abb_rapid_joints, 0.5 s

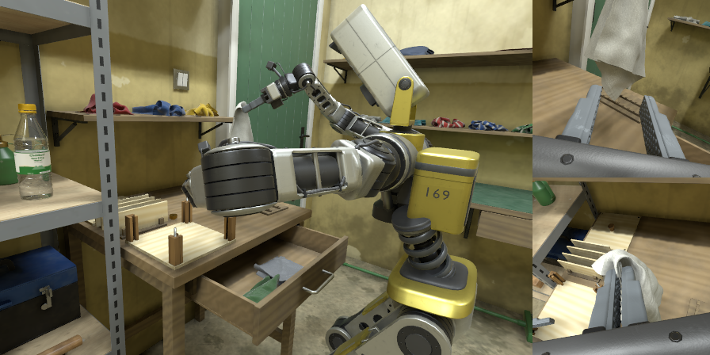R joints 103 23 -65 100 -117 79 49, 522 11 1182, 75 39 -53, 46 -89 0, 4. L joints 112 81 -130 118 25 30 -125, 443 186 1004, 48 -88 -1, -88 -48 -1, 40. Torso joints 331. Base. Camera -130 791 1182, 57 -79 -22, -80 -59 6
T_ROB_R: MoveAbsJ [103.3,23.1,-65.1,100.1,-117.0,79.5,49.4], vmax, fine, tool0;
T_ROB_R: g_MoveTo 4.0;
T_ROB_L: MoveAbsJ [112.1,81.5,-129.8,117.8,25.0,30.1,-125.4], vmax, fine, tool0;
T_ROB_L: g_MoveTo 40.0;
Set_torso [331.4];
Set_base [0.0,0.0,0.0];

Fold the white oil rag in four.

T_ROB_R: MoveAbsJ [100.8,26.2,-62.3,101.3,-111.2,74.7,40.3], vmax, fine, tool0;
T_ROB_R: g_MoveTo 6.7;
T_ROB_L: MoveAbsJ [106.7,80.7,-122.0,115.0,14.7,33.3,-114.9], vmax, fine, tool0;
Set_torso [332.2];
Set_base [-0.2,0.0,0.0];
